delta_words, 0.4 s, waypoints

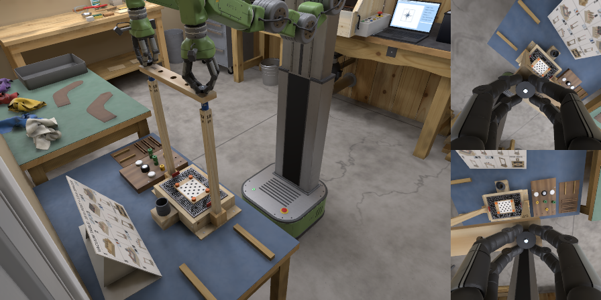R -306 400 1103, 0 100 0, -58 0 82, 8, tips 19 -12 146, 18 12 146, -18 13 146, -18 -12 146. L -93 400 858, 0 100 0, -99 0 15, 8, tips 18 11 146, 18 -14 146, -18 -13 146, -18 13 146. Base. Camera 1663, -4 60 80, 100 6 0

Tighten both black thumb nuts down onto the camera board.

R near 1 tipaway 0 close 2t500500500i500500500m500500500r500500500 L right 0 ccw 1 open 6t500505500i500496500m500497500r500504500 B500500500
